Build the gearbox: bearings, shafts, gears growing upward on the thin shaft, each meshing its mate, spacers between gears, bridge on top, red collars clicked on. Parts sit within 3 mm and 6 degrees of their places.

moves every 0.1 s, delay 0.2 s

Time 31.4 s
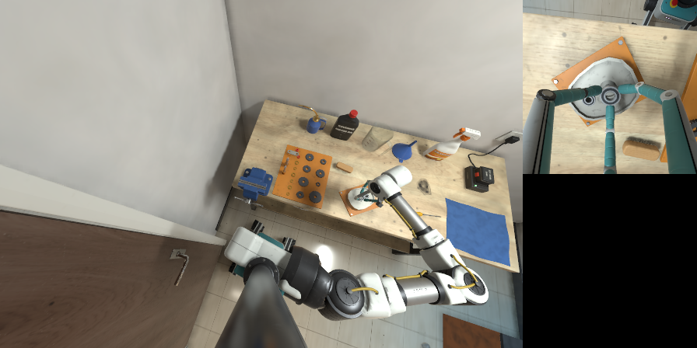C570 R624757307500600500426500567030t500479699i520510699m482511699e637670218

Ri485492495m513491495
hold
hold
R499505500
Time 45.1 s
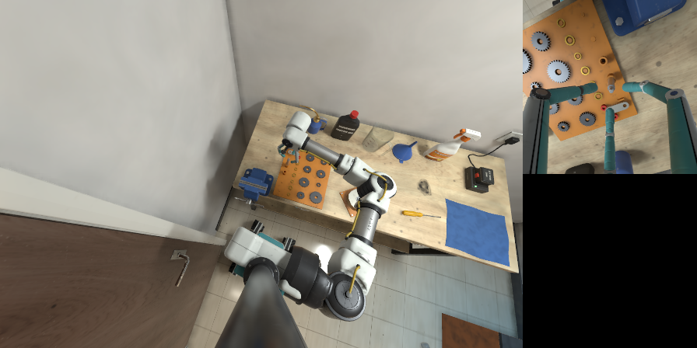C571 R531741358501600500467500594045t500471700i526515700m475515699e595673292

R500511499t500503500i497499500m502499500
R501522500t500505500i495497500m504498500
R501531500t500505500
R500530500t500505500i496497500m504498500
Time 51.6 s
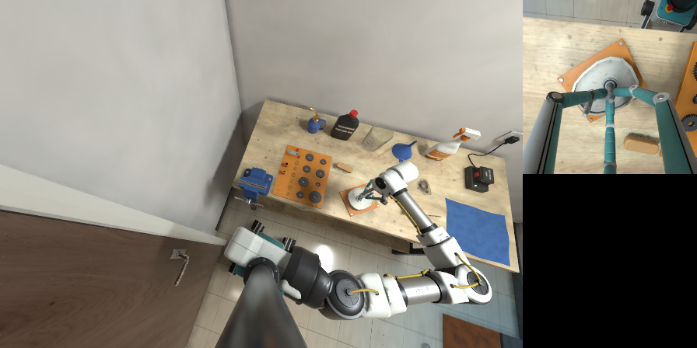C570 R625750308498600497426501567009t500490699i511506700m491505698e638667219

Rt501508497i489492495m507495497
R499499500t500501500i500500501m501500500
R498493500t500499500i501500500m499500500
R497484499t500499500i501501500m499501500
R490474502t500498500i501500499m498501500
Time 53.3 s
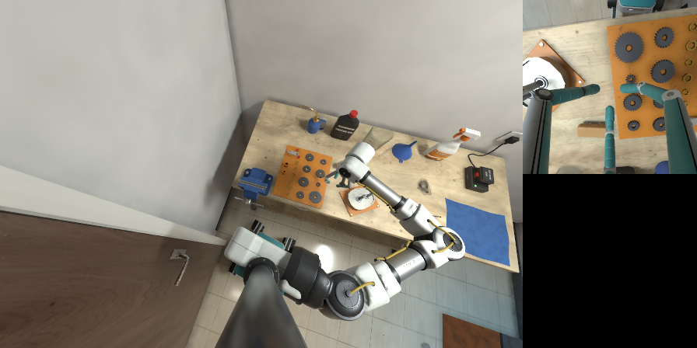C570 R582745326500600499445501583037t500475699i522513700m479512700e630672251

R487545504
R494530501
R497516499
R498505500
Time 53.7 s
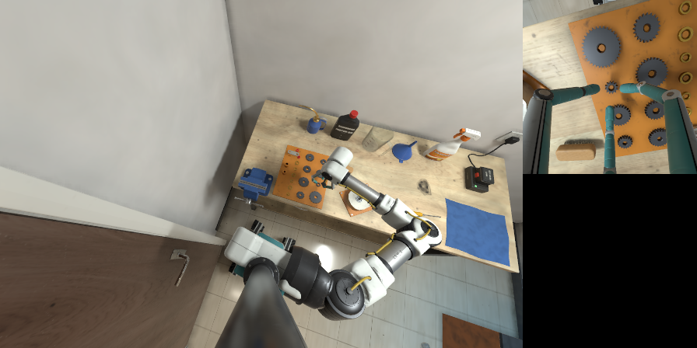C570 R574762329500600500452501588037t500475699i522513700m479512700e626682254

hold
hold
hold
R500506499
R500512500500501500500
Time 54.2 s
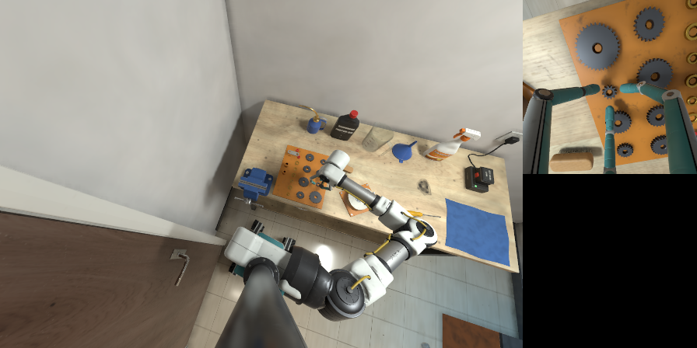C570 R574765329500600500452500588037t500475699i522513700m479512700e626682254

R500513499
R499509500
hold
hold
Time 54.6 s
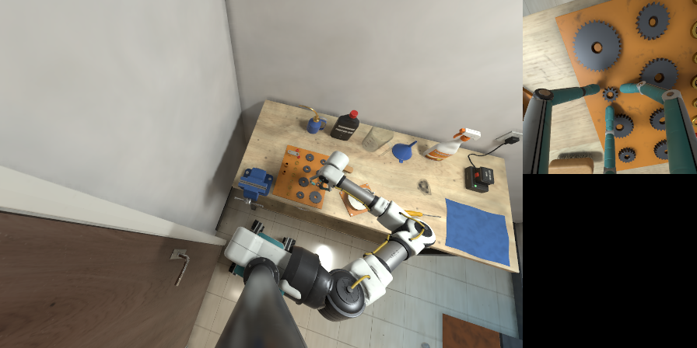C570 R574768329500600500453500588037t500475699i522513700m479512700e625684254

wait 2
Rt500501500i498499500m502499500
Rt500505500i495497500m505497500
hold
Rt500505500i495497500m505497500
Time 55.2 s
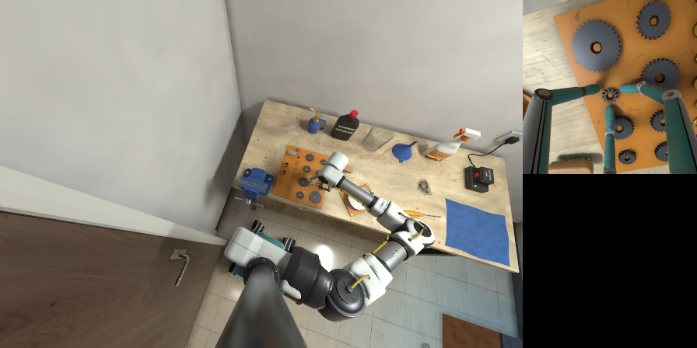C570 R574769329500600500453500588035t500475699i521512700m480512700e625685254

Rt500505500i495497500m505497500
Rt500505500i495497500
Rt500501500i499499500m501499500
Rt500505498i493496497m508496497
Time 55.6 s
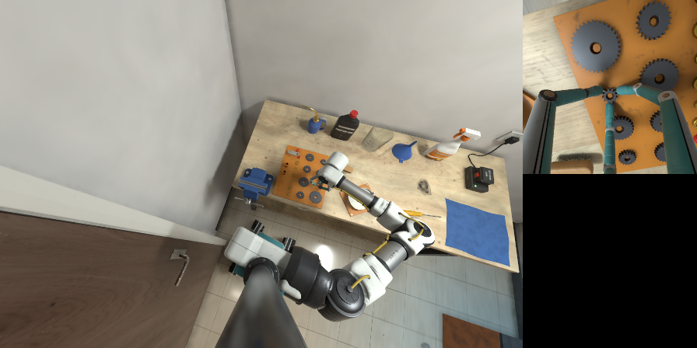C570 R574769329500600500453500588023t500482700i516509700m485509700e625685254

Rt500510496i486492494m514492494
Rt500514495i482490492m519489492
hold
R499498500t500512496i483491494
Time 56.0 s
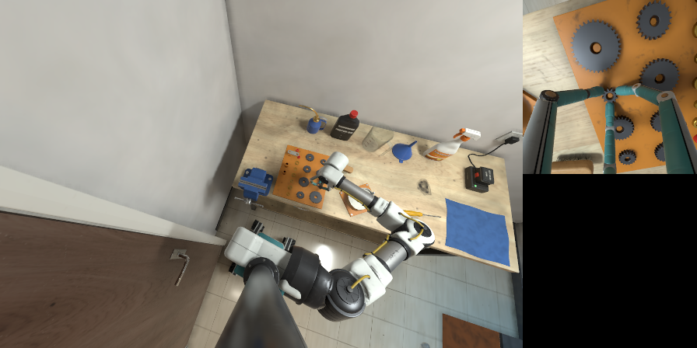C570 R574769329500600500453500588020t500483699i515508699m486508699e625685254

R499496500m517490493
R499495500
R498493500
R498490499
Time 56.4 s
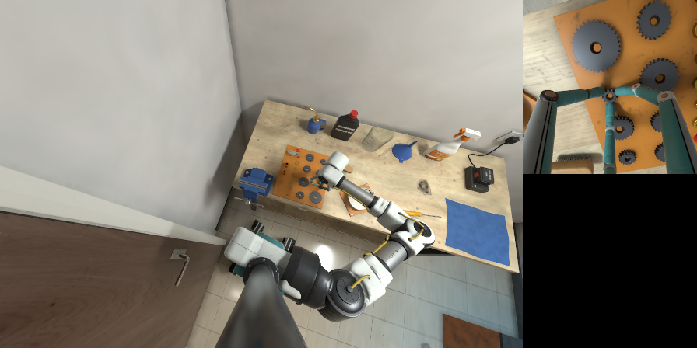C570 R574769329500600500453500588019t500484698i514508699m486508699e625684254

R499485499e504490500
R501474499500501500500
R504461499500504500500
R511450496500508500500
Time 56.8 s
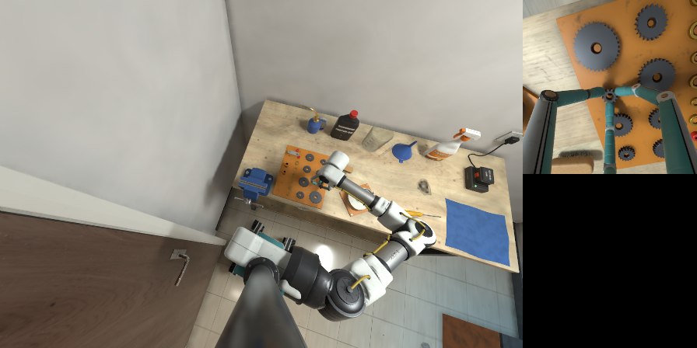C570 R574765329500600500453500588019t500484698i514508699m486508699e626682254

R520445493500512500500
R533449489499516500500
R543456486499518500500
R551468483499519500500
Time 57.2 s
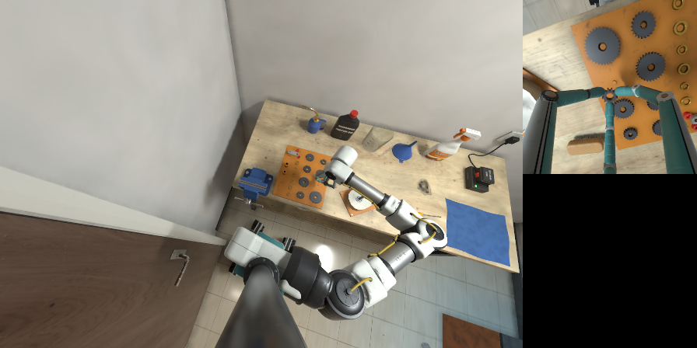C570 R579749327500600501461499592019t500484698i514508699m486508699e630674250

R556478481500520500500e516482459
R559487480500521500500
R561492481500521500500i483492494
R561497480499520500500
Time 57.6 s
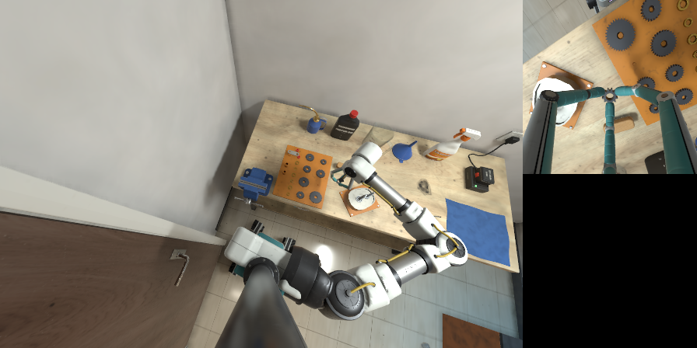C570 R597739322500600500483500599019t500484698i514508699m486508699e636667237

R562498481499519499500
R561500481500518499500
R559501481500516499500
R548504484500512499500
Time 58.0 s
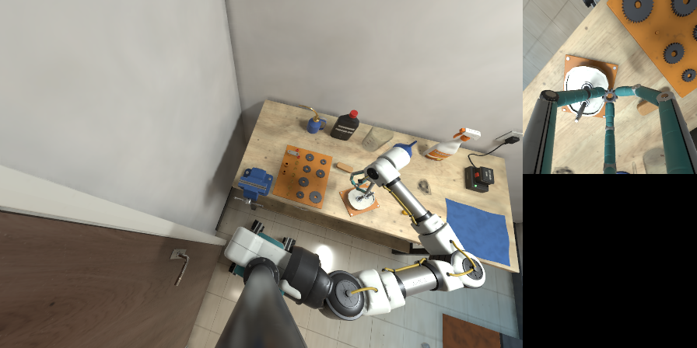C570 R618738316500600500507500600019t500484698i514508699m486508699e638665225

R535507488500507499500
R519508493500504499500
R508505497
hold
